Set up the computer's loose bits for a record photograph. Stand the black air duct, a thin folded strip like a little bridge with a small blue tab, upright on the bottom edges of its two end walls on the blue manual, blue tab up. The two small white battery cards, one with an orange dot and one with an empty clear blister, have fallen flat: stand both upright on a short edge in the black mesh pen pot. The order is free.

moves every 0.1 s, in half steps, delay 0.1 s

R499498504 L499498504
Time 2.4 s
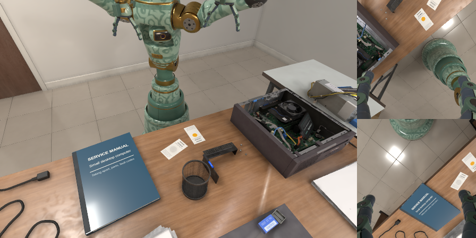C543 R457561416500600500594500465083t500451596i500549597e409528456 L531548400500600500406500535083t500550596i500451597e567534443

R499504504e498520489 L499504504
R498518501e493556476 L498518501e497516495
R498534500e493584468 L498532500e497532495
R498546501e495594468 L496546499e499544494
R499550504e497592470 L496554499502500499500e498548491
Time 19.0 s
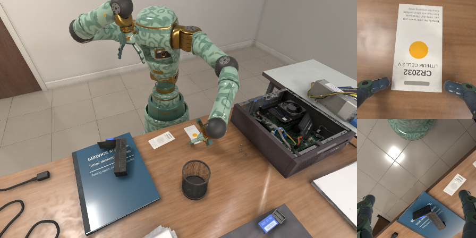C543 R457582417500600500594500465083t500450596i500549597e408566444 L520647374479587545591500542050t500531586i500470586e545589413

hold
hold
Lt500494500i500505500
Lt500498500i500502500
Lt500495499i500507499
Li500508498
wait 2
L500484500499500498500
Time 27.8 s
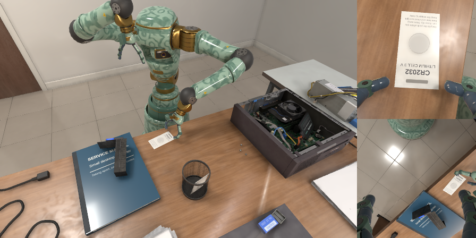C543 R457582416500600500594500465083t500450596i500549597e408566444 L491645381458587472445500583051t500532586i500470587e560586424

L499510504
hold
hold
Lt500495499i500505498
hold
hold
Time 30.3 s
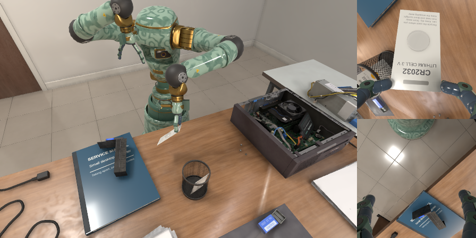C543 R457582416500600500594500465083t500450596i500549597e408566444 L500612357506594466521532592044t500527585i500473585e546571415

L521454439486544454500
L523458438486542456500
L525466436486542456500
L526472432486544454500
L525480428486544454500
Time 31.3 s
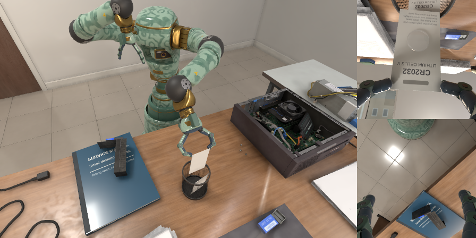C543 R457582416500600500594500465083t500450596i500549597e408566444 L514598321532564431590500543044t500527585i500473585e527569409

L501498504
hold
L499500504501498502500
L499504504507490506500
L501514504512480509500
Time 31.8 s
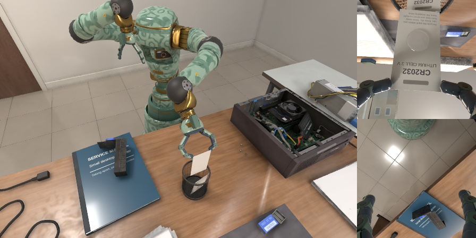C543 R457582416500600500594500465083t500450596i500549597e408566444 L514598321533565431590500543044t500527585i500473585e527569409

L499532506510480509500
L501550506507486506500
L501562506
L501568506502498500500
L501560506
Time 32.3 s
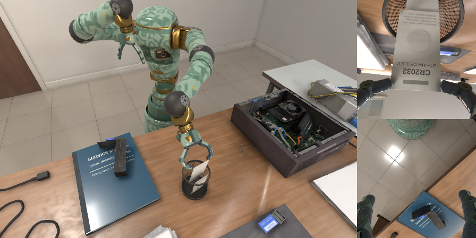C543 R457582416500600500594500465083t500450596i500549597e408566444 L514611321537571441584501554044t500527585i500473585e520576407

L499546506
L499534506
L499524506t500496499i500506499
L499512506t500499500i500502500
Lt500501500i500499501
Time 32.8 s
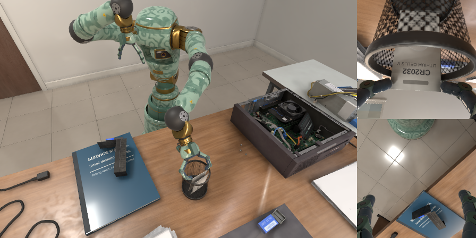C543 R457582416500600500594500465083t500450596i500549597e408566444 L514622321537572441584501554044t500527585i500473585e520582406

Lt500503501i500497502
hold
hold
Lt500501500
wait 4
L500496508e494494501
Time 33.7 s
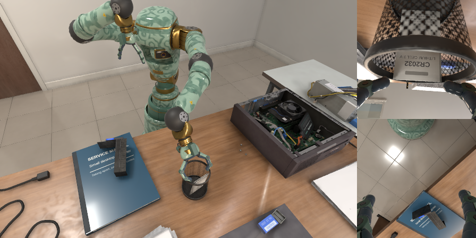C543 R457582416500600500594500465083t500450596i500549597e408566444 L514622321537572441584501554050t500531586i500470587e520582406

hold
hold
L501498506
hold
L498494508t500502502i500494505
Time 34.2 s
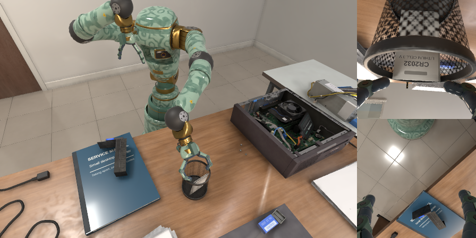C543 R457582416500600500594500465083t500450596i500549597e408566444 L514622322537572441584501554050t500531586i500470587e520581406

L495472513t500506508i500490509
L491446520t500509509
L488426524
L488418524
L489428520
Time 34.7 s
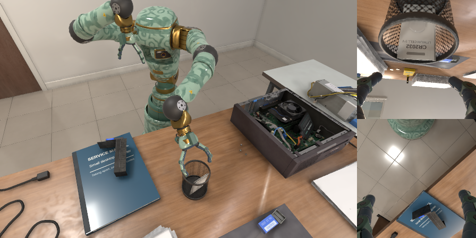C543 R457582416500600500594500465083t500450596i500549597e408566444 L513615324537572441584501554068t500538594i500460595e524574408

L492446515t500501500
L496470509
hold
hold
hold
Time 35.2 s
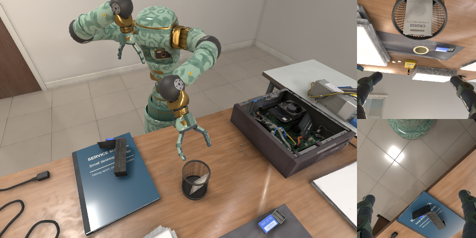C543 R457582416500600500594500465083t500450596i500549597e408566444 L511601327537572441584501554070t500541595i500460596e525569409

hold
hold
L499498504
hold
hold
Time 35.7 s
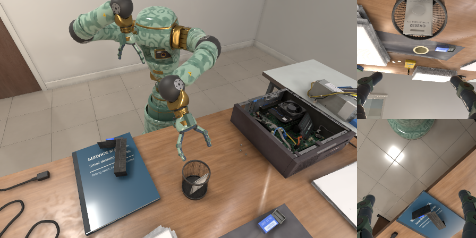C543 R457582416500600500594500465083t500450596i500549597e408566444 L511601327537572441584501554070t500541595i500460596e525569409

hold
hold
hold
hold
hold
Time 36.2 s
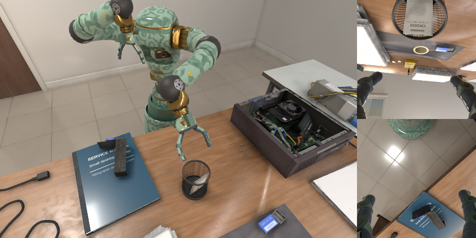C543 R457582416500600500594500465083t500450596i500549597e408566444 L511601327537572441584501554070t500541595i500460596e525569409

done
